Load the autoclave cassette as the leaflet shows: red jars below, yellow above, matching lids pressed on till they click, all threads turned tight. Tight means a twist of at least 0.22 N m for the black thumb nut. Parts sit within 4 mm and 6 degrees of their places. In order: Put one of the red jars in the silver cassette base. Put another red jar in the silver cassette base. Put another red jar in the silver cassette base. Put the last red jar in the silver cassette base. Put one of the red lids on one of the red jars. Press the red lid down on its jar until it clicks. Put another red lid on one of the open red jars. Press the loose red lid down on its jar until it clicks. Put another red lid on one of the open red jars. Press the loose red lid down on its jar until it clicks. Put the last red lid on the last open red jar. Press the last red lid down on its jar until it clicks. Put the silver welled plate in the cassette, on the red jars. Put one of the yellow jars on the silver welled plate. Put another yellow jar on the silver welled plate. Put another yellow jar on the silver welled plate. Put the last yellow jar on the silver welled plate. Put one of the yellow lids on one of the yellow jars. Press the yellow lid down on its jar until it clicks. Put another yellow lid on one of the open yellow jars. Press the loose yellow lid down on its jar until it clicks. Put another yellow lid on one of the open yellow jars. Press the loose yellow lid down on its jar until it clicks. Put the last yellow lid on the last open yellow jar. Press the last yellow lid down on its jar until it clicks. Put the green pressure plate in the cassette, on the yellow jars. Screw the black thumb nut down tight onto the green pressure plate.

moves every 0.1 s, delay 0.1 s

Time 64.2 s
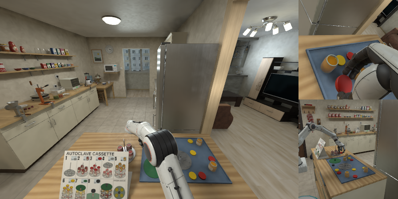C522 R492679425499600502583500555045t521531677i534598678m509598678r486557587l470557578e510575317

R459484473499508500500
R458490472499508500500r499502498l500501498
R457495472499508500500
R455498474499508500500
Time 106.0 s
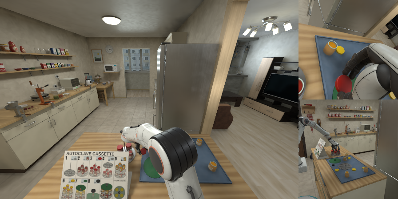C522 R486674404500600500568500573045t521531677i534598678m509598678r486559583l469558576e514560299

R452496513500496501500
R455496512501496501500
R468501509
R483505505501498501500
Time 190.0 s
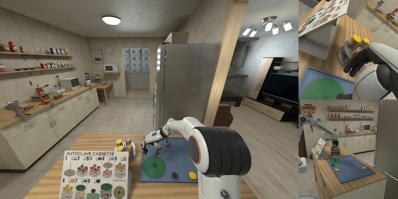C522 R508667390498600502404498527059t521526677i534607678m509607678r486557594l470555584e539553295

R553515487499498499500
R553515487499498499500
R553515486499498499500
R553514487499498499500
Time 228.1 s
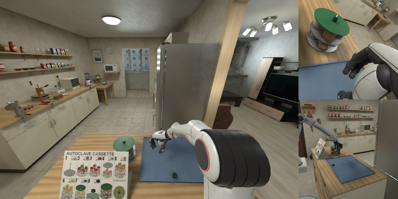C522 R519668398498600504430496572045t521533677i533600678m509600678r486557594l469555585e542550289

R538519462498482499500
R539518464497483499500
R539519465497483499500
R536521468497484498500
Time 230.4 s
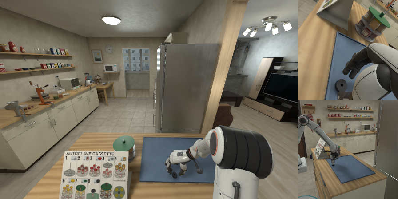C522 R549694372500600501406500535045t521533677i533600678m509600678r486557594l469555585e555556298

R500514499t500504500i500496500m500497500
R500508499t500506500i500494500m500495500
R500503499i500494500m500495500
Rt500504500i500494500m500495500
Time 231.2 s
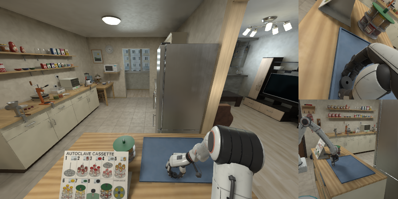C522 R549700372500600501406500535031t521539677i534591679m509592678r486557594l469555585e557559302

Rt501514497i499494498m500497498r500500496l501500496
R500498500m500496498
R499492500i499493498m500495498r500500496l501501496
R496483501r500500496l501501496
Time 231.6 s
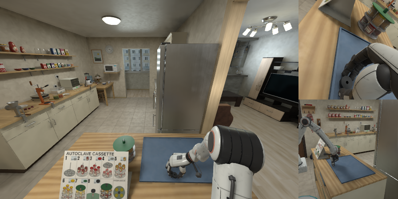C522 R549700372500600501406500535029t521541676i534591678m509591678r486557590l470556582e557559302

R488472504r500500496
R479464508r500501496l500501497
R470464513500501500500r500501496l500501497
R463468516
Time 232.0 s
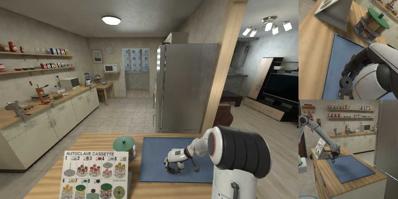C522 R543689374500600501406500535029t521541676i534591678m509591678r486557586l470557577e552555296

R459472518500501501500r499501496l500501497
R458476518500501501500
R457478519501502501500t502513497i499492498m499494498r500502498l500501498
R457481518t502515497i499491498r500502499l500501499
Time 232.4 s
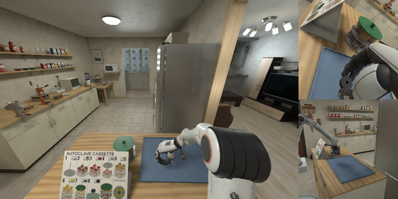C522 R526677382500600500407500537029t521541676i534591678m509591678r486558581l469558573e545552292

R455482519501501501500t502515496m500493498
R456483519500502501500r499502499
R456482519
R456482519501501501500
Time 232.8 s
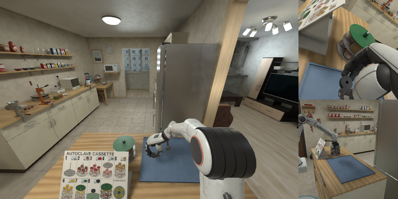C522 R507669390500600500408501539028t521541676i534590678m509591678r486560580l469559573e539552294

R456482519502502501500
R457482519
R456481519501501501500
R456482519501502501500
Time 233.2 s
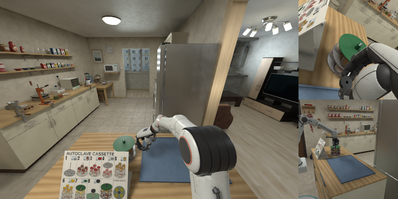C522 R487661399500600500409500541028t521541676i534590678m509591678r485561580l469559572e534554297

R456482519
R457482519501501501500
R457482520501502501500
R457483520
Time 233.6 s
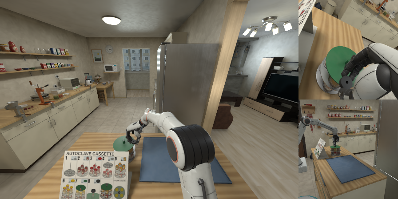C522 R468653407500600500409500542028t521541676i534590678m509591678r485561580l469559572e527559304

R459486518501501501500
R465491515501501501500
R478501510
R490509505
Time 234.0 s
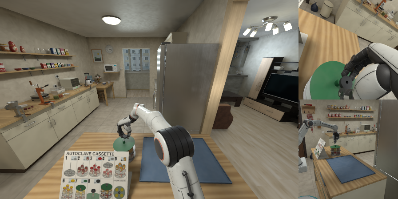C522 R450647415500600499410501544028t521541676i534590678m509591678r485561580l469559572e519566311

R499508502
Rt502513497m499495498
Rt502511497i498492498
R501499499i498493498m500496498
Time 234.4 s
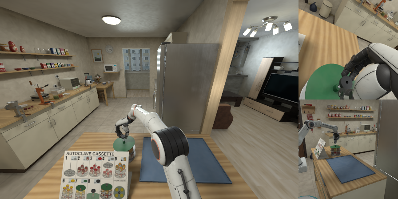C522 R447650417500600500410500544028t521541676i534590678m509591678r485561580l469559572e517568313

hold
R501501499t501511498
R502503499
R502505499
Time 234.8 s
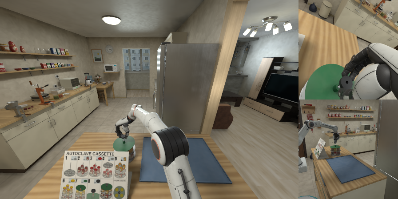C522 R447650417500600500410499544029t522540676i534590678m509591677r485561580l469559572e517568313

R502504499501501501500
R501504499
R501503499500500500500
R501504499
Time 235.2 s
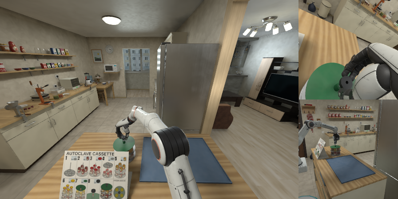C522 R447653417499600501411498545029t522540677i534590678m509591677r485561580l469559572e517568313

R501504499
R501504498
R501504499
R501504499
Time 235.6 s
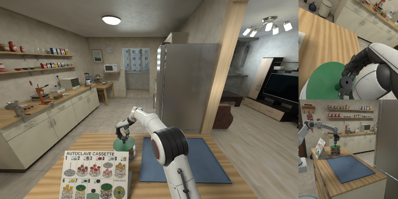C522 R447655417499600501411499545029t522540677i534590678m509591677r485561580l469559572e517568313

R501504499
R501504498t501512497m500496499
R501499499t501514497i499492498m500495499
R501498499
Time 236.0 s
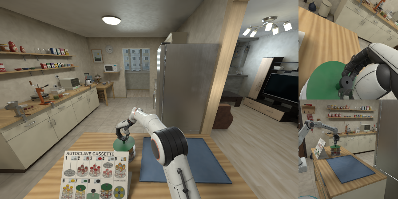C522 R447656417499600501411499545029t521540677i534590678m509591677r485561580l469559572e517569314

hold
Rt501514496
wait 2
R501499498500507500500
R501499497500515500500t501513497
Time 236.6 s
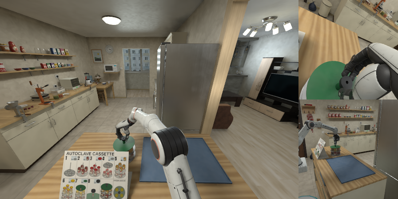C522 R447656417499600500411499546028t521541676i534590678m509590678r485561580l469559572e517569313

R501499498501521500500t501504499i500498499m500498499
R501499498501525500500t501499500i500501500m500500499
R501499498500525500500t501498500i500502500m500501500
R501499498500522500500t501498500i500502500m500501500
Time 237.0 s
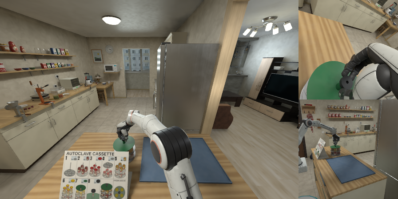C522 R447656417499600500431499572031t520540676i534592678m509593678r485561580l469559572e517564308

R501499499501518499500t501497500i500502500m500501500
R500498499501513499500t500495500i500506500m500505500r500499502l500499502
R499497501501508499500m500506499r500500505l500500504
R498497504t500498500m500504500r500498505l500499505
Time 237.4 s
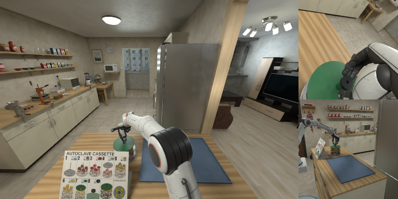C522 R447656417499600500451499587040t521535676i534597678m509597678r486560581l468559574e515562304

R488498503i499501500r500497509l501497508
R477498501501498500500m500499500r500498507l502497505
R480499499r500499506l501498504
R492498500t501504500l501500502
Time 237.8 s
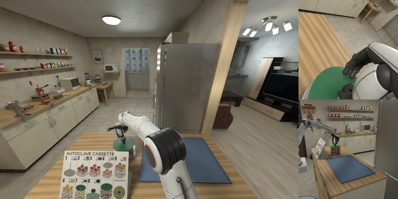C522 R440656418500600501451499587046t521531677i533598678m509599678r486557591l469556582e512564306

Rt501504500r500500502l501500502
Rt500502500l501500502
Rr500500501
hold
R502499499
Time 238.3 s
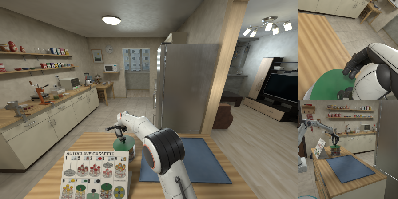C522 R439656419499600501451499587042t522535677i533598678m509599678r486557594l470555585e511565306

hold
Rt499500500
R502498499
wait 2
R494499510500499500500
R490499522500498500500
R498500528500497500500
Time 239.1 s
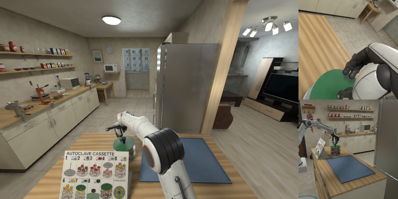C522 R438656421499600501450499587044t522533677i533598678m509599678r486557594l470555585e510566308

R513499527500497500500t496503499
R527499516501497500500t493501499
R533500501501497501500t491497500
R527500484500497501500t493492501
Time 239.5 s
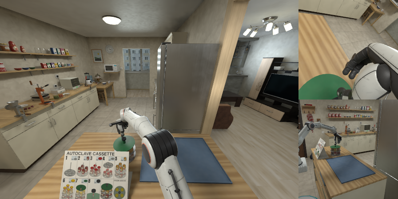C522 R442656430500600501447500585036t524541675i533599678m509599678r486557594l470555585e511572314

R516500473500497500500t497491502
R500499471t500494501
R488499473500498500500t502496501
R478499485500497500500t503500500
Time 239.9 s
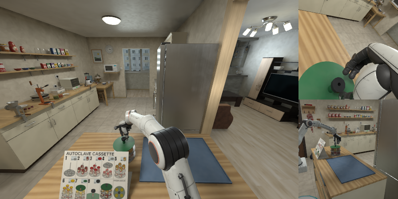C522 R448656422499600501444499583044t517533677i533598678m509599678r486557594l470555585e515564307

R473499498t504503500
R477500513499498500500
R484499523500497500500t502507499
R501499528t500508499
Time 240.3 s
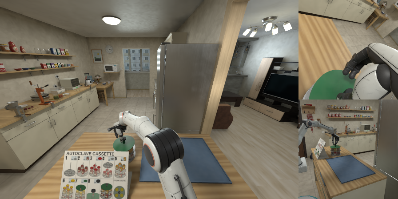C522 R437656420500600501441499581049t522528677i533599678m509599678r486557594l470555585e511567309

R517498526501498501500t497507499
R529498514500497501500t494503499
R532500498500497501500t493497500
R526500483501497501500t494492501
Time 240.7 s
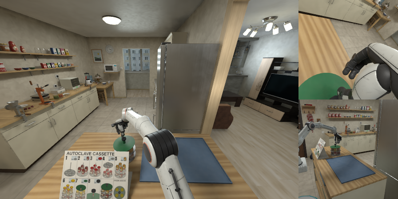C522 R441656429500600500439500579034t524543675i533599678m509599678r486557594l470555585e511573315

R516500473500498500500t497489502
R500500470500498500500t500490502
R485500474500497500500t503493501
R476499486t504497501
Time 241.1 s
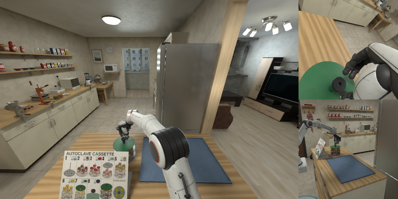C522 R447656421499600501436498577043t517534676i533598678m509599678r486557594l470555585e515565308

R473499500499498499500t504500500
R478499514499498500500t502503500
R487499524500498500500t501507499
R504498527500497501500t499507499
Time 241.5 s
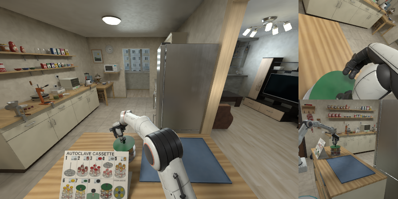C522 R436656420500600500433499575049t523528677i533599678m509599678r486557594l470555585e511569311

R519498525501497501500t496506499
R531499512501497501500t493501500
R533500497t492495501
R526500481500498500500t494490502
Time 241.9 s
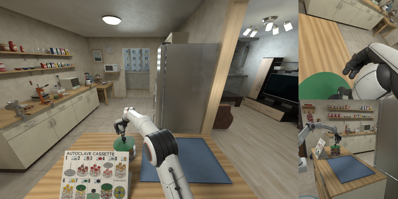C522 R441656429499600501431499572033t524544675i533599678m509599678r486557594l470555585e512574316

R513500471500497500500t498489502
R497500470500497500500t501491501
R485500476500498500500t504494501
R476500488500498500500t504498500
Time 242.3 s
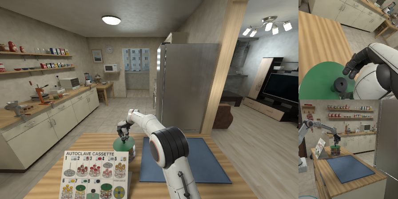C522 R446656420499600501428498569045t517532677i533599678m509599678r486557594l470555585e516566309

R473499502500498500500t504502500
R479499516499498500500t502504499
R490499525500498500500t501508499
R507499527500497501500t498509499
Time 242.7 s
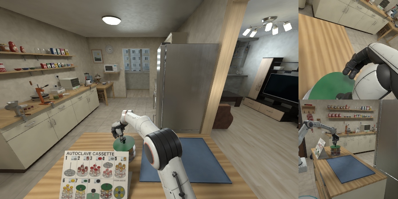C522 R435656420500600501426499567050t523527677i533599678m509599678r486557594l470555585e511570312

R522498523501497501500t494506499
R532499510501497501500t492500500
R532500494t493494501
R524500479500498500500t496490502
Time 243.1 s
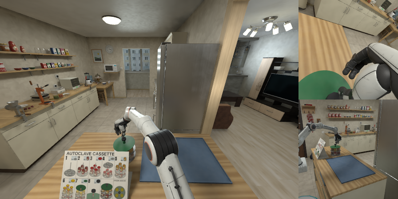C522 R441656428499600501424499565033t522544675i533599678m509599678r486557594l470555585e513575317

R511500471500497500500t499489502
R495499471500497500500t502492501
R483499476500498500500t504496501
R475499489499498500500t504499500
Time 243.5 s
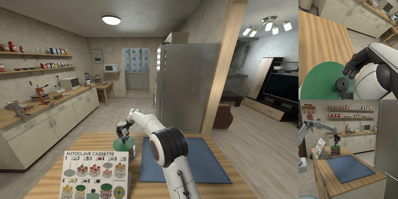C522 R445656419499600501421498562046t517531677i533599678m509599678r486557594l470555585e516567311

R473499504499498500500t505503500
R481500518500498500500t502504499
R492499526500497500500t500507499
R509498527t497508499
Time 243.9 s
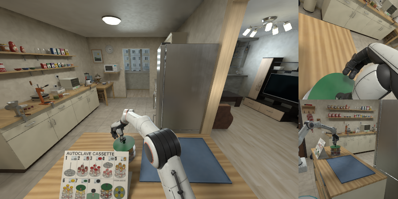C522 R435657420499600500420499559049t525528677i533599678m509599678r486557594l470555585e511572314

R524499522501498501500t493504500
R532499507501497501500t491498500
R532500492501497501500t493493501
R522500478500497501500t497489502
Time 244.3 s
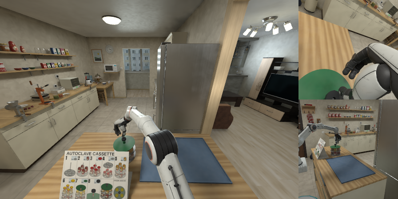C522 R441656428500600500418499557033t521544675i533599678m509599678r486557594l470555585e513576319

R509500470500498500500t500490502
R493500471500498500500t503493501
R481499477500498500500t505497500
R475499492499498499500t504501500
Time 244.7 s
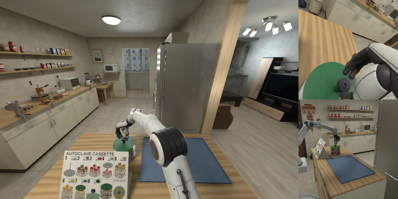C522 R444657418498600501416498554046t517531677i533599678m509599678r486557594l470555585e516568312

R474499506499498499500t503504500
R482499519500497500500t502506500
R494499527t499508499
R511498527501498501500t496507499
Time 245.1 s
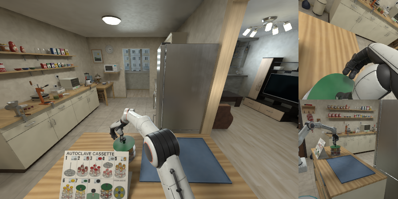C522 R434657419500600500414500551047t526530678i533599678m509599678r486557594l470555585e511573316

R525499520501497501500t493502499
R533499505500497501500t493496500
R531501490500497501500t494491501
R521501477t498487502
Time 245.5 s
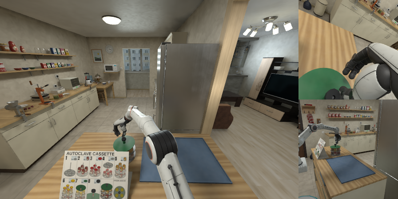C522 R441656427499600501412499548031t520546674i533599678m509599678r486557594l470555585e513578321

R511501470500498500500t503493503i500496500m500498500
R506499477t506502501i500494500m500495500
R506499489t504501500i500494500
R505499497t503499500i500494500m500495500
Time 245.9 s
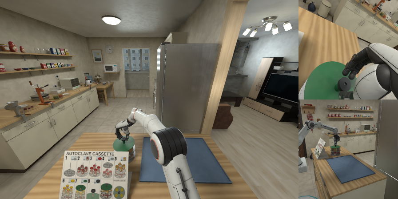C522 R446657418499600502411498545038t518536677i533595678m509596678r486557594l470555585e517569314

R504499499t501498500i500494500m500495500
Ri500499500m500495500
Rt501507499i500496499m499498499r500500499l500500499
Rt501517496i499491497m499493497r500500496l500500497
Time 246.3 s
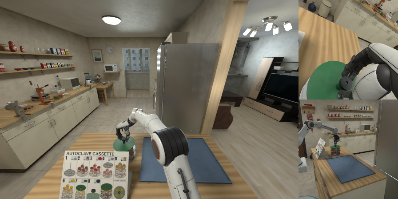C522 R447657417499600501411498545034t521535677i534591679m509592679r486557594l470555585e517568313

Rt502526493i498486496m499489495r500500496l501500496
R502499498500501500500t502526492i498485495m500487494r500500496l501501496
R502498499500508500500t502526492i497484494m500485494r500500496l501501496
R502498499499515500500i497484495r500501496l501501497
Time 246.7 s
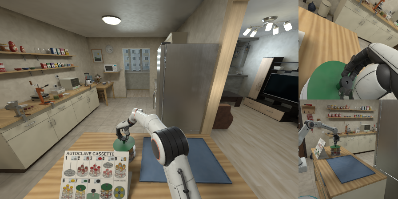C522 R447657417499600501412498547027t522542675i534589678m509591677r486557589l470556580e517568313

R503498499499520499500r500501496l501501497
R503498499500523499500t504526492r500501496l500501497
R503498499501524500500
R503498499501522500500r500501496l500501497
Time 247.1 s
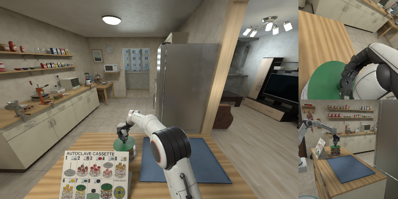C522 R447657417499600499430500571026t520542676i534589678m510591677r486558584l470558576e517565308

R503498499501520499500
R503498499501519499500
R503498499501519499500t504526492r499502498l500501499
R503499498500520499500
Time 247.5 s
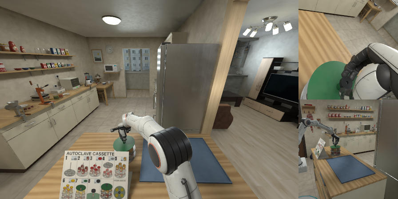C522 R447657417498600500455499589026t521542676i534589678m510591677r486559581l469559573e515562304

R503499498500521499500
R503499498500523499500
R503499498500527499500
R503499498500532499500
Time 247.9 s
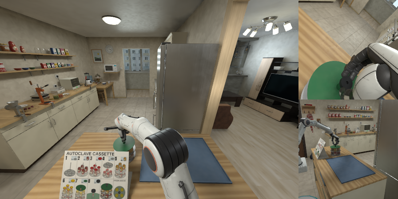C522 R447657417498600500486500599026t521542676i534589678m510592678r486560580l469559572e512562302

R503499498500538499500t505525492m498485494r500501499
R503499498500543498500
R503499498499542498500
R503499498499541499500
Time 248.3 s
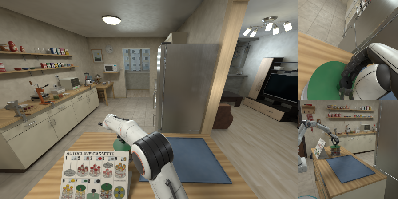C522 R447657417498600501541500591026t520542676i534589678m509591678r486561579l469559572e503568304

R504499498499537499500
R504498497499534498500t507526492
R504499497499528499500
R503499497499521499500
